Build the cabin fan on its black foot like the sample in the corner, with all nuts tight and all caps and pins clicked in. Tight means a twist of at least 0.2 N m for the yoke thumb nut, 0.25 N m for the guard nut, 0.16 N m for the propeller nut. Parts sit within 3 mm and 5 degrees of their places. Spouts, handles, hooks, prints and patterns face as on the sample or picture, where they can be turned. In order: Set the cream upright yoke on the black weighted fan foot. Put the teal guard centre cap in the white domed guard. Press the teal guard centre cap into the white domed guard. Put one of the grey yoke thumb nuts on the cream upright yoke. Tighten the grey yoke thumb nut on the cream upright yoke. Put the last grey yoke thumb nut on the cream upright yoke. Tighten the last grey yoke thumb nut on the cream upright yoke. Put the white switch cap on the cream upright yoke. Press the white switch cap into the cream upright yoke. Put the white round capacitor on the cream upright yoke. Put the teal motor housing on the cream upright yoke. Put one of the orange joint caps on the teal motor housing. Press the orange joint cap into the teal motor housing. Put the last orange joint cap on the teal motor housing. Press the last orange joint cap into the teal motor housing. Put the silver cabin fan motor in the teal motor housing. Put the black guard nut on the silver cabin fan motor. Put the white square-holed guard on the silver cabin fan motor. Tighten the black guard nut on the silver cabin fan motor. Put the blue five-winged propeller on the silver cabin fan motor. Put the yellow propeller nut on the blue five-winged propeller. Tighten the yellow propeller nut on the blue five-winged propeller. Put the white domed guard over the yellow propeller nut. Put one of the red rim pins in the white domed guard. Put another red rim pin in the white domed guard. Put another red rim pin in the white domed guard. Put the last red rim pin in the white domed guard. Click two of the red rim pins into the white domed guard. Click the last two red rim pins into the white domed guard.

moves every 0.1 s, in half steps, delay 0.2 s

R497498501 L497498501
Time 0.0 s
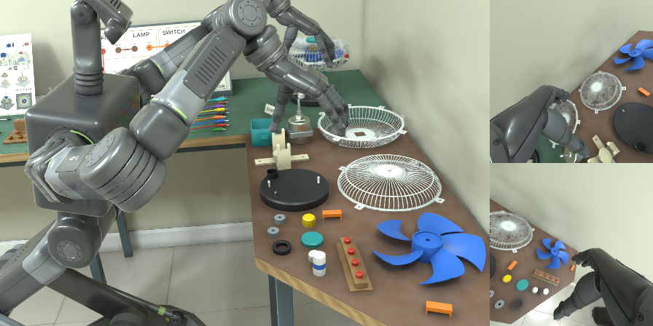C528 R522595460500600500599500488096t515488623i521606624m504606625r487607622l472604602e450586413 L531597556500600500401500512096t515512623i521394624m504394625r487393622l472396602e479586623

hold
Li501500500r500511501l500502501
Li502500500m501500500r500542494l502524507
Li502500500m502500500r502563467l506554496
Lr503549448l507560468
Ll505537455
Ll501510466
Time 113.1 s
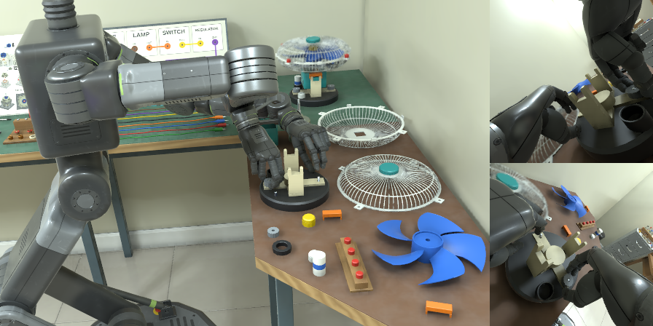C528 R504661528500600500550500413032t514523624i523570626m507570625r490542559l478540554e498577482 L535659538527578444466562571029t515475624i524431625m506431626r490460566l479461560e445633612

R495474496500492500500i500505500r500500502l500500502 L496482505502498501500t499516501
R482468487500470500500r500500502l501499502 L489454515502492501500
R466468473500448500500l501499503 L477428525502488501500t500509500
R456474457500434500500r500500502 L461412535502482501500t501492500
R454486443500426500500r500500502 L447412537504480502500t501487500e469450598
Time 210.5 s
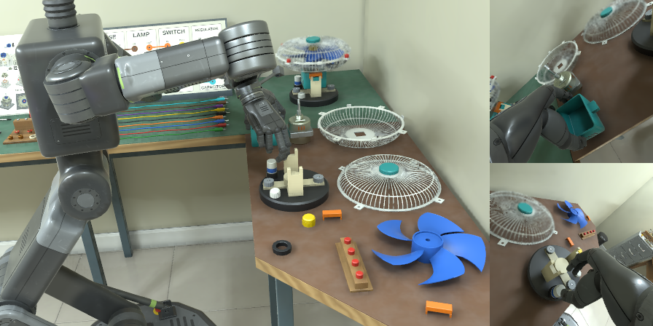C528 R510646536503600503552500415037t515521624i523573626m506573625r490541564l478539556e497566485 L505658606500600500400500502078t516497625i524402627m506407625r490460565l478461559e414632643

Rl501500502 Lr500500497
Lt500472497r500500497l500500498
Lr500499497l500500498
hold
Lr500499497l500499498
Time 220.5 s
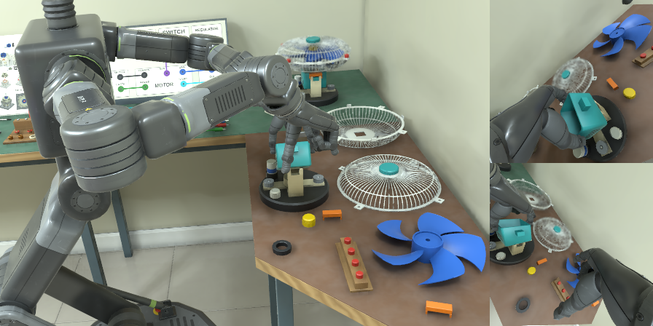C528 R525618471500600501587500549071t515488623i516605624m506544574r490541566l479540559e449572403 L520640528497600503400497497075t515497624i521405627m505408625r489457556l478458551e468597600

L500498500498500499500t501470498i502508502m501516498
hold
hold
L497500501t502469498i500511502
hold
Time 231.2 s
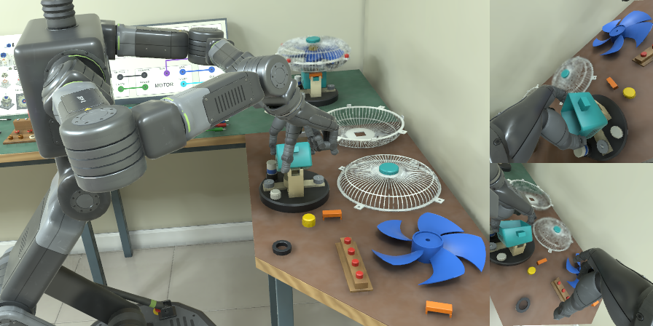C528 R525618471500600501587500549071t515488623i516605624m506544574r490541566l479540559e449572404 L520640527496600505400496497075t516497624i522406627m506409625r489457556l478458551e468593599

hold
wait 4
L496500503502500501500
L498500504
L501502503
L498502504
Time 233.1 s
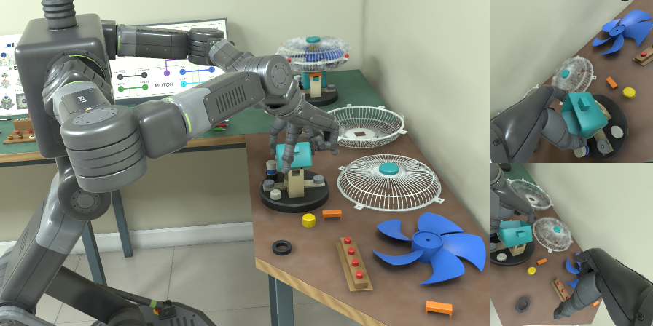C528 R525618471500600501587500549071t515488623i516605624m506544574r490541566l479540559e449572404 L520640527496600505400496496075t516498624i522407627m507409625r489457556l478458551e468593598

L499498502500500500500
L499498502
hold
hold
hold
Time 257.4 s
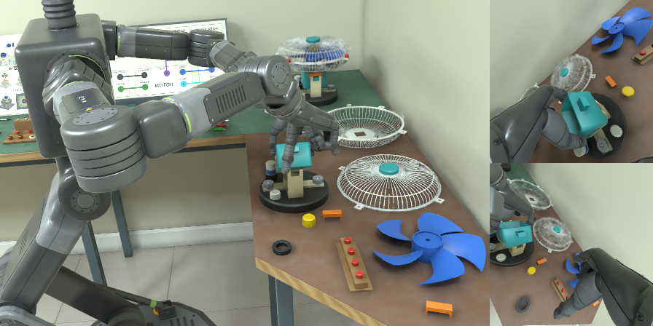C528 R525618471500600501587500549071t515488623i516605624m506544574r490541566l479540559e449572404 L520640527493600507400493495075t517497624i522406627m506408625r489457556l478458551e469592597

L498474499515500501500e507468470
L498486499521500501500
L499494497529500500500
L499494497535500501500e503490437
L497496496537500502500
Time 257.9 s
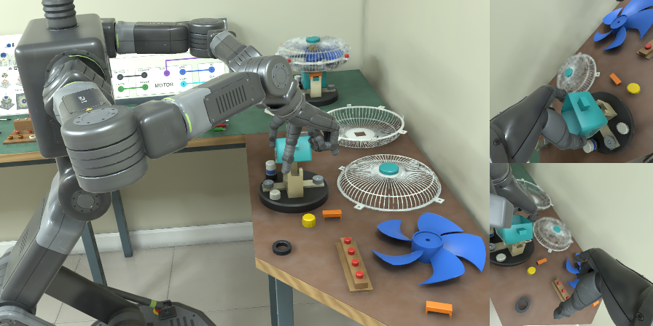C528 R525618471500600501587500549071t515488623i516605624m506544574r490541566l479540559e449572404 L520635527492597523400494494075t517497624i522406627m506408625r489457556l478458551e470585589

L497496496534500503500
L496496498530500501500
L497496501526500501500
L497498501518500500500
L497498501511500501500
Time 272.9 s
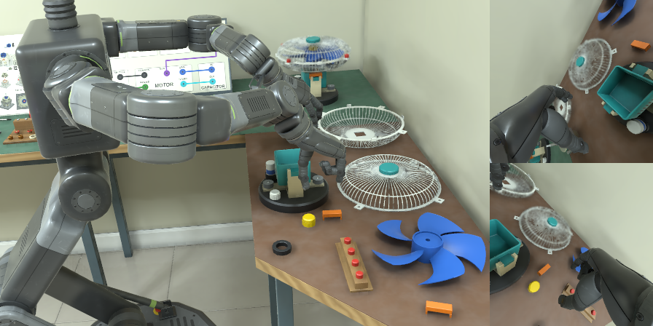C528 R534642487500600500598500520039t515510625i515584625m506544575r490540566l479540560e472571419 L524631557499594534401494515094t515508624i524399625m506398625r490460566l479461560e464587619

R519568540500526500500 L511492612477518502500
R513552528499520497500 L509494611477518502500
R506534516499514497500 L509498613478518500500
R501518507 L509502606478516500500
L509506597479516501500
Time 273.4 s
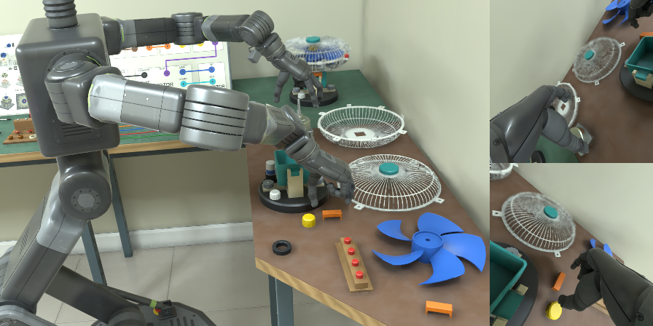C528 R539661497500600500600500498039t515510625i515584625m506544575r490540566l479540560e484577433 L528630585500599514405496532094t515508624i524399626m506398625r490460566l479461560e447590643

L507510570485512499500
L504514544491508500500
L501512521496504500500
hold
hold
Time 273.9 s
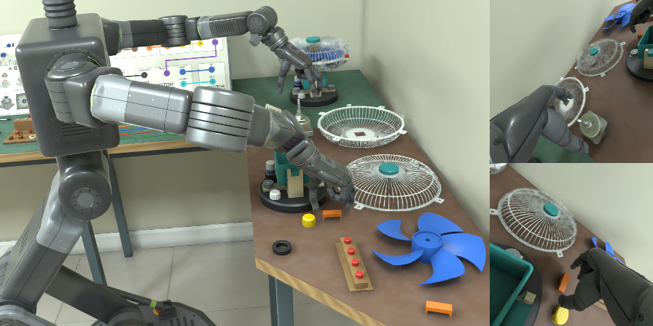C528 R539662497500600500600500496039t515510625i515584625m506544575r490540566l479540560e485578434 L531632603500600500409500542094t515508624i524399626m506398625r490460566l479461560e440594649

hold
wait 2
R499496502
L497498496
hold
R497498501 L498498499
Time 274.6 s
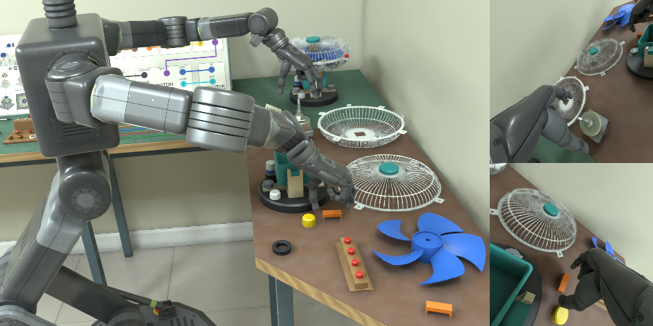C528 R540662498500600500600500496039t515510625i515584625m506544575r490540566l479540560e485578434 L531633603500600499409501542094t515508624i524399626m506398625r490460566l479461560e440594649

hold
Ri500499500
R497504501t500504500i500495500
R496514500502500501500
R496522500t500504500i500495500
R496524498t500503500i500495500
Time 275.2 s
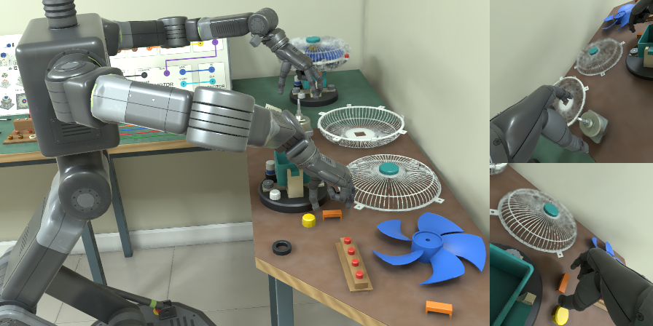C528 R539663498500600500600500496036t515511625i515581625m506544575r490540566l479540560e485579434 L531633603500600499409501542094t515508624i524399626m506398625r490460566l479461560e440594649

R496516500t500503500i500495500
Rt500504500i500495500
Rt500504500i500495500
Rt500505500i500495500
Rt500501500i500499500
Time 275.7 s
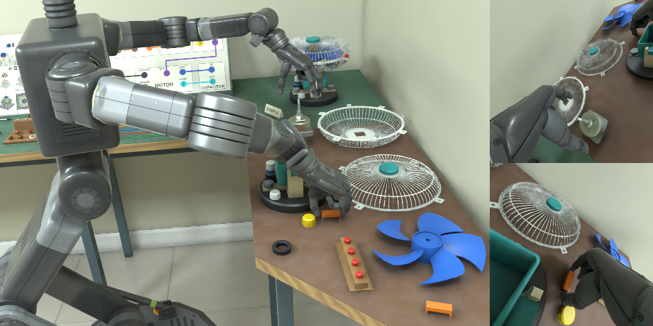C528 R539667498500600500600500496027t515517625i515574625m506544575r490540566l479540560e485581434 L531633603500600499409501542094t515508624i524399626m506398625r490460566l479461560e440594649

Rt501508498i501492498m500500498r500500498l500500499
Rt501516497i502484496m500500497r500500497l500500497
Rt501520496i502480495m500500497r500500497
Rm500500497r500500497l501500497
R498494499t502521496i503480495m500500497r500500497
R498482499m500500497r500500497l501501498
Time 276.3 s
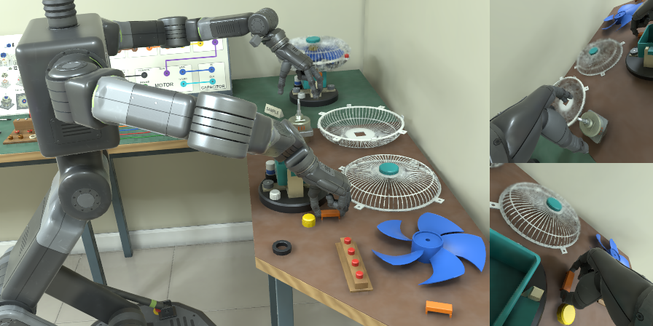C528 R539667498500600500600500496024t515518624i515571625m506544571r490540563l479540557e485581434 L531633603500600499409501542094t515508624i524399626m506398625r490460566l479461560e440594649

R498466499m500500497r500500497l500500498
R497438501
R496414505m500500497r500501497l500500498
R490400515e493452492
R482402533499496502500m500500497l500501498e502452505
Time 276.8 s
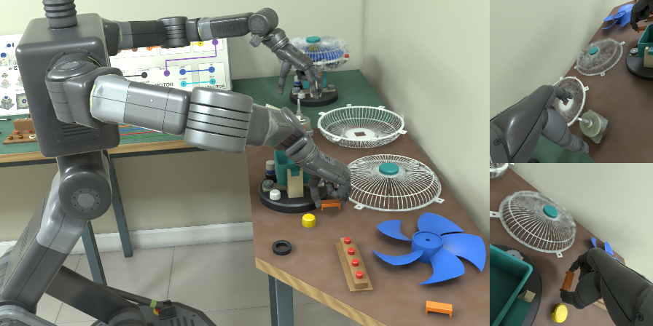C528 R539655498500600501600500496023t515519624i516571625m506544567r490540559l479540554e484575432 L531633603500600499409501542094t515508624i524399626m506398625r490460566l479461560e440594649

R470412559e511454527 L497498501
R459432578500496500500m500501498r500501499 Le502496501
R453448590500496500500
R450460596500496500500r499501499l500501499
R447478599500496500500
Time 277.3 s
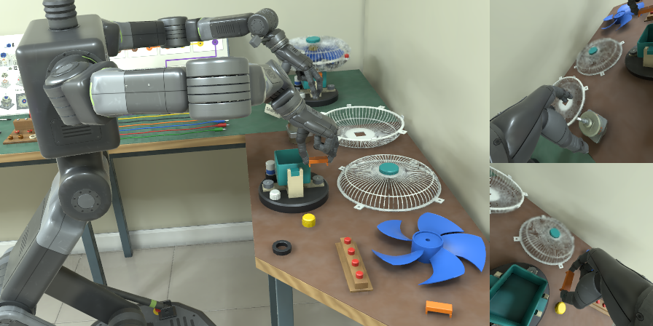C528 R531635514500600501600500499024t515519624i516571625m506545563r490542557l478541552e487564439 L531632603501600499409501542094t515508624i524399626m506398625r490460566l479461560e440593649

R449490598500496500500
R454510589502496501500
R463524569502496501500
R478530538
R491528514500498500500t503521495r500501499
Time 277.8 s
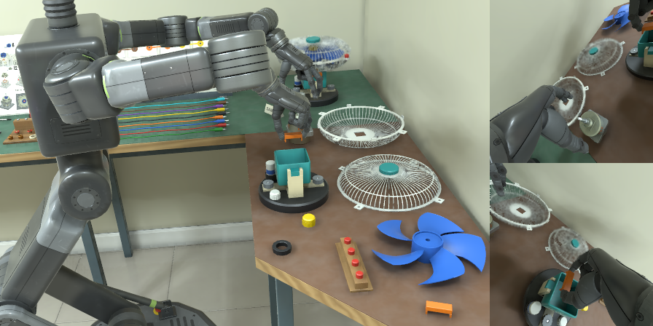C528 R520635538500600501600500503024t515519624i516571625m506545563r490542556l478542551e495564460 L531633603500600499409501542094t515508624i524399626m506398625r490460566l479461560e440593649

R498516499
hold
hold
hold
hold
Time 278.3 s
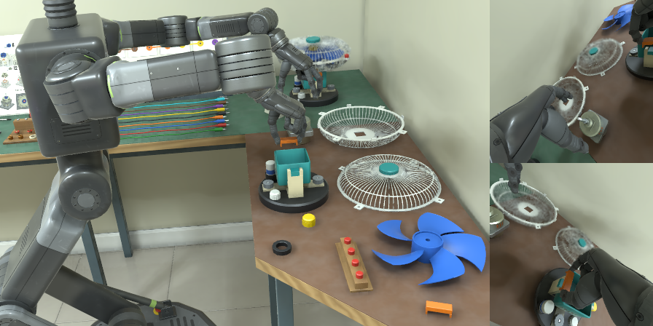C528 R519639540499600501600501504024t516519624i516571625m506545563r490543556l478542551e496566463 L531633603500600499409501542094t515508624i524399626m506398625r490460566l479461560e440593649

hold
R500502496499500497500
R500504496497500496500
R497508496
R497510496
R497510496
R499510497
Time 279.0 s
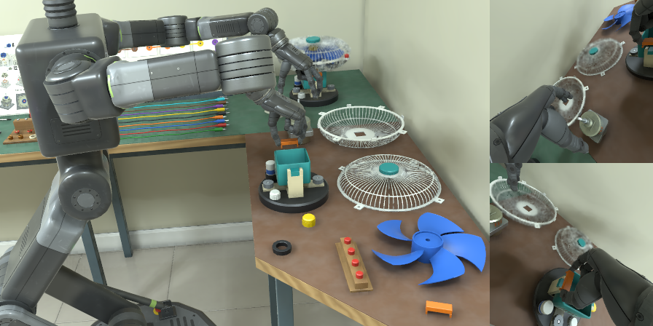C528 R519641539501600499600499504024t516519624i516571625m506545563r490543556l478542551e496567463 L531633603500600499409501542094t515508624i524399626m506398625r490460566l479461560e440593649

R499510497
R499510497
R499508497
hold
R498500499
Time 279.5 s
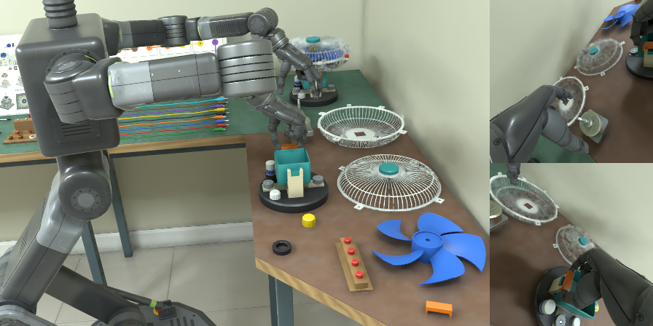C528 R519644539501600499600499504024t516519624i516571625m506545563r490543556l478542551e496569463 L531633603500600499409501542094t515508624i524399626m506398625r490460566l479461560e440593649

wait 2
Rt502514498i501486497
R498498499t501504499i500496499
Rt500499500i500501500
Rt500499500
Rt500498500i501501500
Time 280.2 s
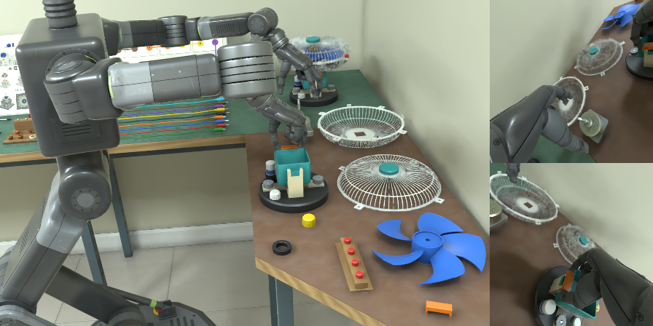C528 R519644539501600499600499504025t516518624i516572625m506545563r490543556l478542551e496569463 L531633603500600499409501542094t515508624i524399626m506398625r490460566l479461560e440593649

Rt500498500i500502500
Rt500494500i500507500m500499502r500499502l500499501
Rt499492500i499510500m500499506r500499504l500498504
Rt499494500m500498507r500498507l501497504
Rm500500506l501499505
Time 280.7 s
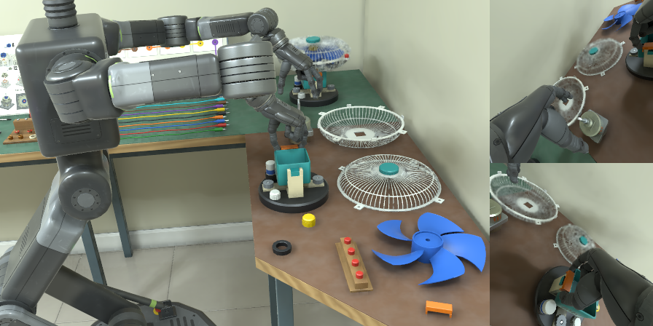C528 R519644539501600499600499504033t516513624i516578626m506544564r490542557l478541552e496569463 L531633603500600499409501542094t515508624i524399626m506398625r490460566l479461560e440593649

Rm500500505r500500502
Rm500501504r500500502l501500503
Rr500500502l500500502
Rr500500502l500500502
R498496499r500500502
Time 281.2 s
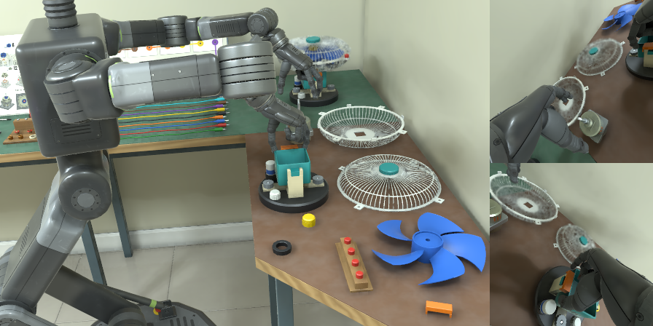C528 R519644539501600499600499504040t515509624i516584626m506543573r490541563l479539558e496569463 L531633603500600499409501542094t515508624i524399626m506398625r490460566l479461560e440593649

R498488499
R501480498i499500500
R513474500
R527472499
R539482501502502501500
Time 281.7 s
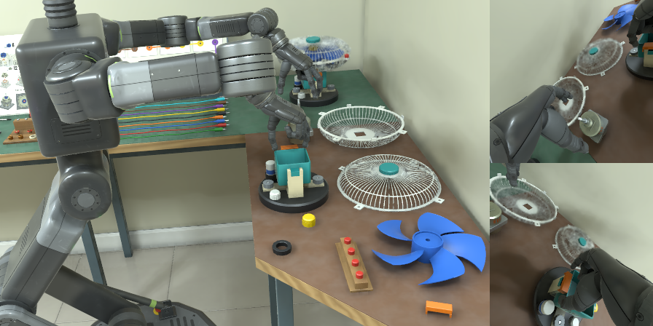C528 R520641539501600499600499504040t515509624i515584626m506544574r490540566l478539559e496567463 L531633603500600499409501542094t515508624i524399626m506398625r490460566l479461560e440593649

R541498502
R527510499502500501500
R510516498
R499516497
R496518498
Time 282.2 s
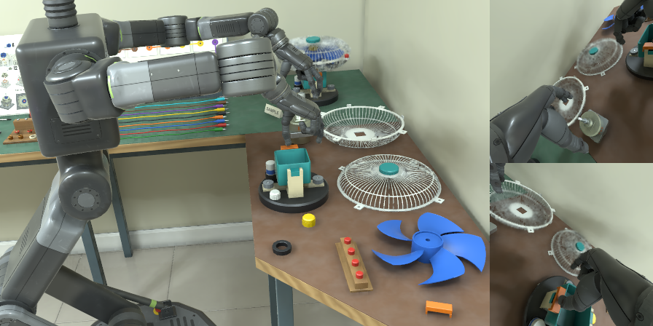C528 R528641539500600500600500503041t515508624i515584626m506544574r490540566l478539559e496568462 L531633603500600499409501542094t515508624i524399626m506398625r490460566l479461560e440593649

R496524498t501502500
R497528496
R497528496498500499500
Rt503503501
Rt503504501
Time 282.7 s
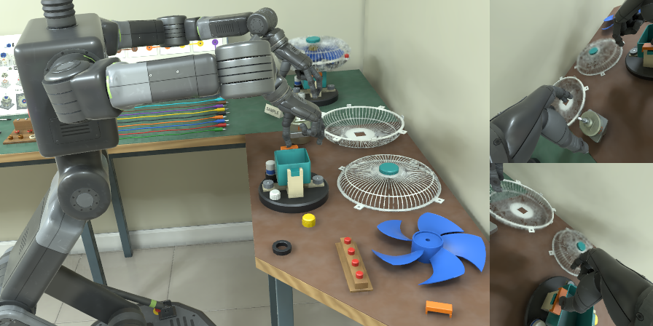C528 R529641539499600501600501503042t513507624i515584626m506544574r490540566l478539559e496568462 L531633603500600499409501542094t515508624i524399626m506398625r490460566l479461560e440593649

Rt504504501
Rt504505501
R494516495
R494504495t505505502
R498486490t504505501
R504464482500504496500t504504501e492474483
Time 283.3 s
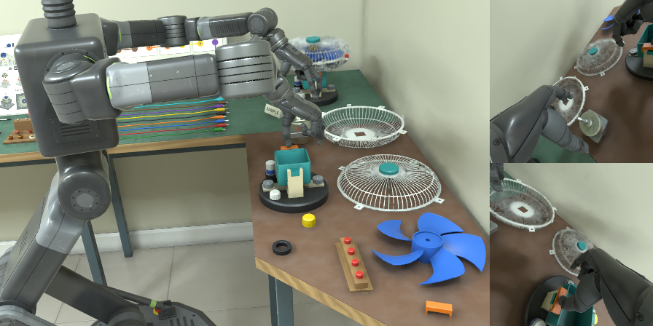C528 R528641539498600500600502504040t514509624i515584626m506544574r490540566l478539559e496568462 L531633603500600499409501542094t515508624i524399626m506398625r490460566l479461560e440593649

R516454457500506496500t500501500
R526464426499506497500t498497499
R534482405500508500500
R538496396500508500500
R542504394501508498500t499499500
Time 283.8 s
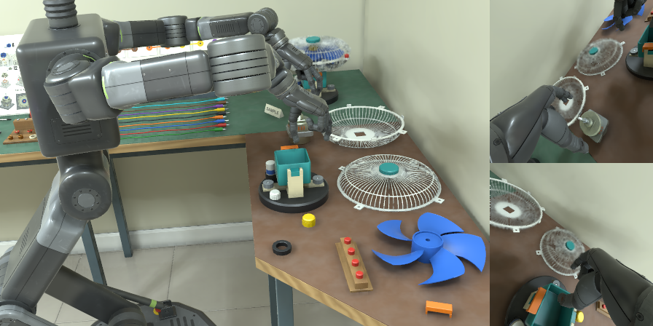C528 R533634525500600500600500499039t516510624i515584626m506544574r490540566l478539559e492564450 L531633603500600499409501542094t515508624i524399626m506398625r490460566l479461560e440593649

R543508396501508498500
R540512397500510500500e467510438
R539516399500508500500e469510448
R539516399500508500500
R540518397500508500500
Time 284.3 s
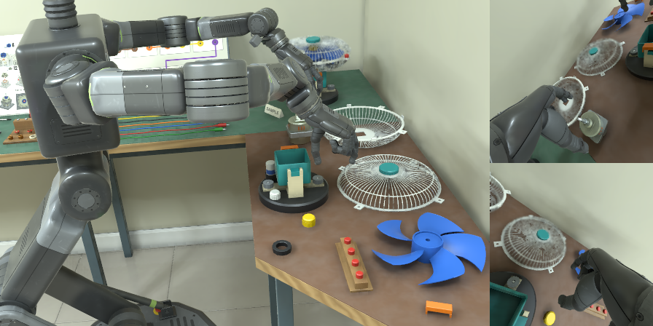C528 R544637498500600500600500491040t515509624i515584626m506544574r490540566l478539559e483567432 L531633603500600499409501542094t515508624i524399626m506398625r490460566l479461560e440593649

R539522399498510499500
R541522400498510499500
R540524402500508500500
R538524401501508498500
R538524401499508497500
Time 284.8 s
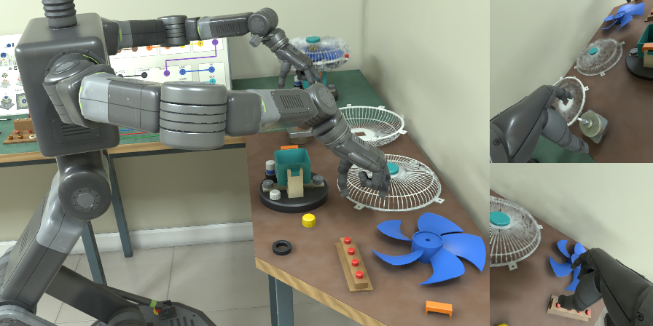C528 R554643471499600500599501484040t515509624i515584626m506544574r490540566l478539559e475571422 L531633603500600499409501542094t515508624i524399626m506398625r490460566l479461560e440593649

R537526403498508499500e490510489
R539528403500508500500e495508496
R539528403501510498500e502510501
R540528402501510498500
R537532403498508499500
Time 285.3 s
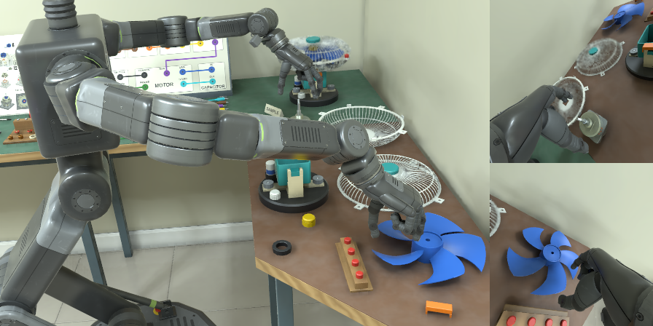C528 R564651444500600501597500476040t515509624i515584626m506544574r490540566l478539559e472575419 L531633603500600499409501542094t515508624i524399626m506398625r490460566l479461560e440593649

R535532408498508499500
R532534418498508499500
R525528439501506498500
R514522462499504497500
R504512482
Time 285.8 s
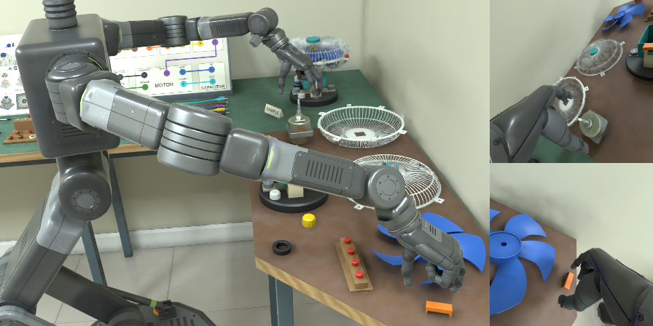C528 R573660421500600501595501470040t515509624i515584626m506544574r490540566l478539559e477581423 L531633603500600499409500542094t515508624i524399626m506398625r490460566l479461560e440593649

hold
R499496502500500500500
hold
hold
R497508501t500503500i500497500
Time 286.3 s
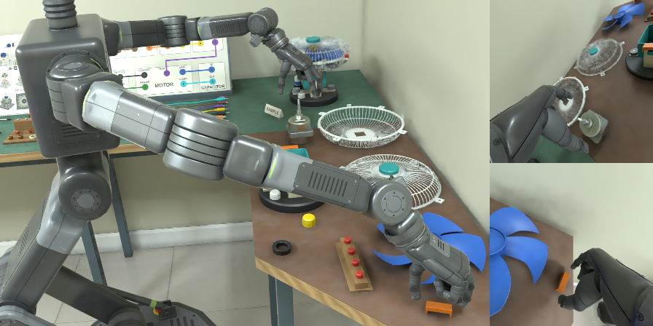C528 R574662419500600500595500469040t515509624i515584626m506544574r490540566l478539559e478583424 L531633603500600499409501542094t515508624i524399626m506398625r490460566l479461560e440593649

R498516504t500505500i500496500
R498520504i500495500
R498518504500498500500t500504500i500495500
R497512501t500503500i500495500
Rt500503500i500494500
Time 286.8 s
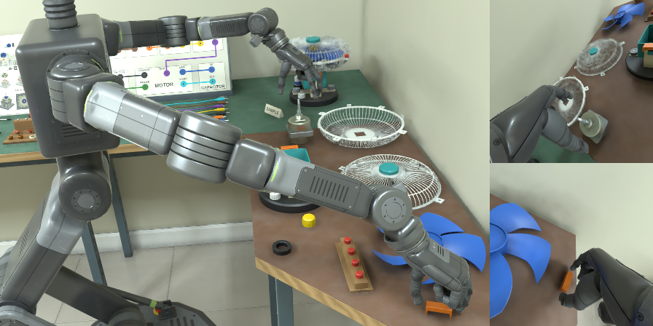C528 R574667419500600500595500469032t515514624i515579626m506544574r490540566l478539559e479586426 L531633603500600499409500542094t515508624i524399626m506398625r490460566l479461560e440593649

Rt500504500i500494500
Rt500504500i500494500
Rt500501500i500497500
Rt500507499i501492498m500500499
Rt501515497i502485496m500500497r500500497l501500497
Rt502521496i503480495
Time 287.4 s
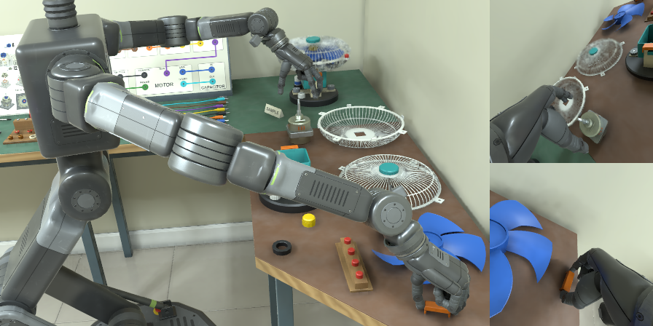C528 R574667419500600500595500470026t515517625i515573626m506544574r490540566l478539559e479586426 L531633603500600499409501542094t515508624i524399626m506398625r490460566l479461560e440593649

Rm500500497r500500497
Rt501521495i502480495m500500497r500500497l501501498
Rm500500497l501501498
R496494503m500500497r500500497l500500498
Rm500500497l500500498
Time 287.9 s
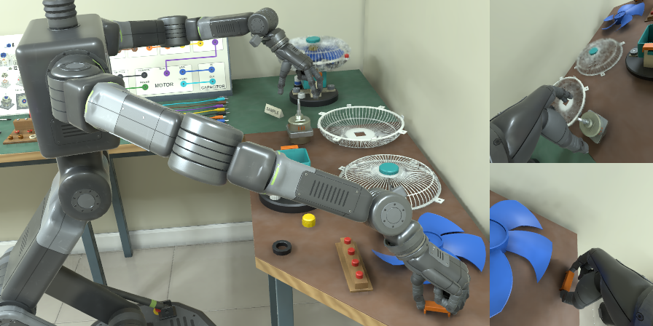C528 R574667419500600500595500470024t515519624i515571625m506544569r490540561l479540556e479586426 L531633603500600499409500542094t515508624i524399626m506398625r490460566l479461560e440593649

Rm500500497r500501497l500500498
hold
Rm500501497r500501498l500501498
hold
R496490503
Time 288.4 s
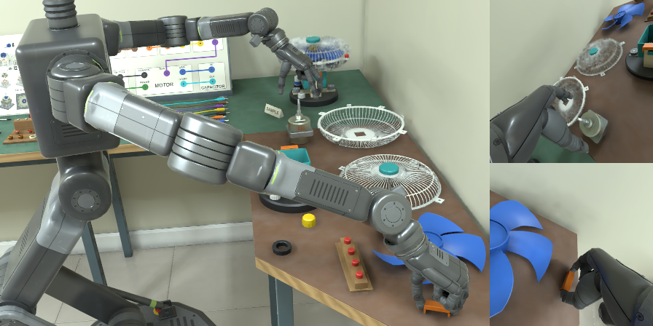C528 R574667419500600500595500470023t515519624i514571625m506544565r490541558l479540553e479586426 L531633603500600499409500542094t515508624i524399626m506398625r490460566l479461560e440593649

R496478503r499501499l500501499
R488464516500498500500
R475454539500494500500
R462448562500492500500
R452448579500492500500
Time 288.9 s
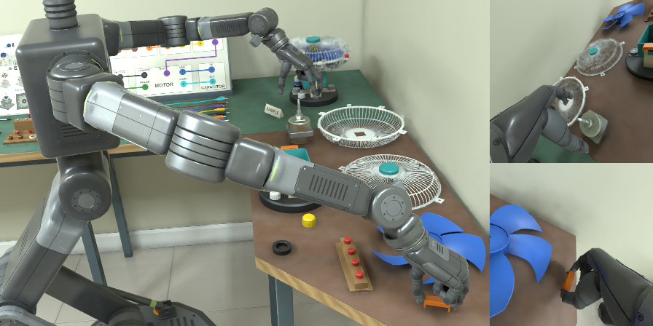C528 R573663422500600500596500471024t515519624i514571625m506545563r490542556l478542551e476581422 L531633603500600499409500542094t515508624i524399626m506398625r490460566l479461560e440593649

R445452589500490500500
R443456592500490500500e475474477
R443460592500490500500e483476485
R442464594499490502500
R439466595501490503500
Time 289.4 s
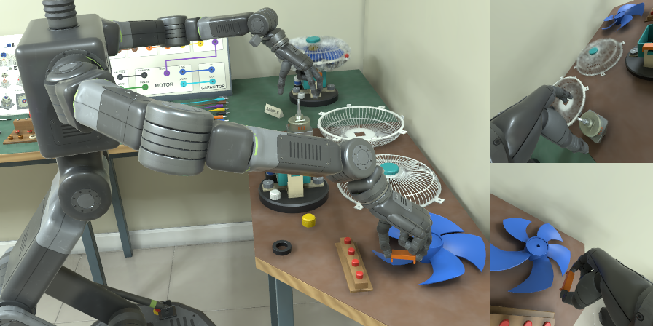C528 R560651443501600500598499479024t515519624i514571625m506545563r489542556l478542551e469574415 L531633603500600499409500542094t515508624i524399626m506398625r490460566l479461560e440594649

R439468595501490503500
R441466596500490500500
R440468598500490500500
R441472596502490501500
R441472596501490503500e527480528
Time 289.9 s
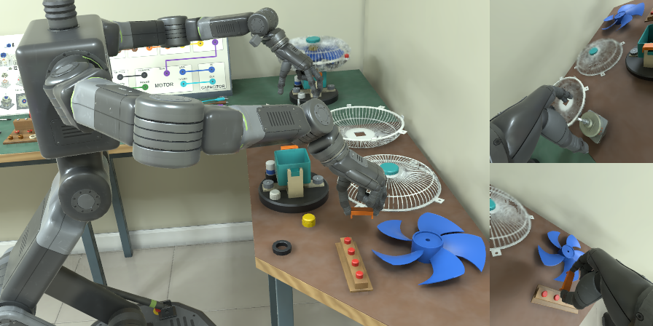C528 R546642468500600500599499487024t515519624i514571625m506545563r489542556l478542551e469572416 L531633603500600499409500542094t515508624i524399626m506398625r490460566l479461560e440593649

R441474596499490502500e531478532
R440476598500490500500e536478541
R439482597500488500500
R440484598500490500500
R444492591499490502500
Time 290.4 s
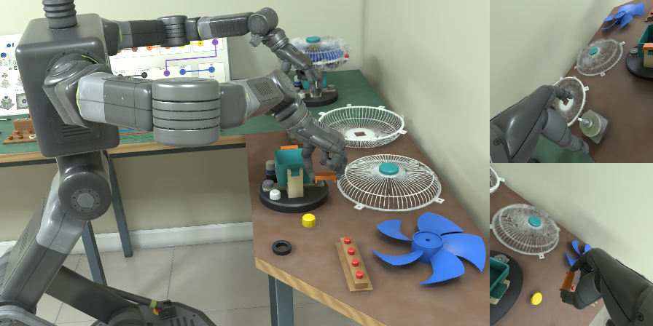C528 R532636494500600500600500496024t515519624i514571625m506545563r489542556l478542551e477567425 L531633603500600499409500542094t515508624i524399626m506398625r490460566l479461560e440593649

R452502577502492501500
R465512554502494501500
R480520528
R491518509500498500500
hold
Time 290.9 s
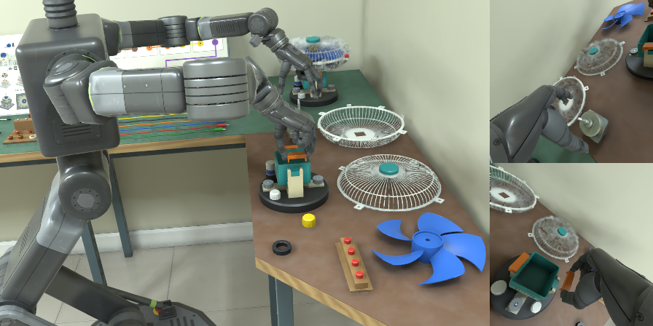C528 R520637514500600500600500504024t515519624i514571625m506545563r489542556l478542551e486567437 L531633603500600499409501542094t515508624i524399626m506398625r490460566l479461560e440593649

R499500497
hold
hold
hold
hold
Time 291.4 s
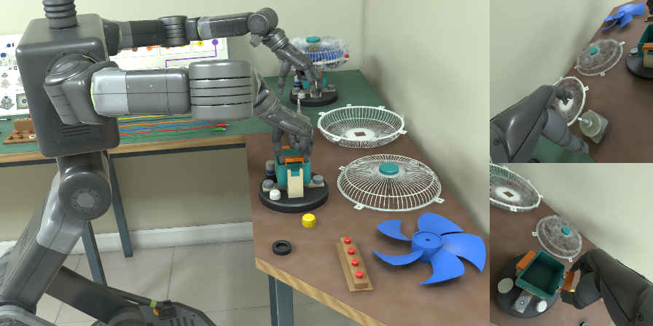C528 R520639514500600500600500504024t515519624i514571625m506545563r489542556l478542551e486567437 L531633603500600499409501542094t515508624i524399626m506398625r490460566l479461560e440593649

hold
R499500497
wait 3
R498498499
R499502497497500501500
R499506497
R497510501t500520496r500501500
R497510501
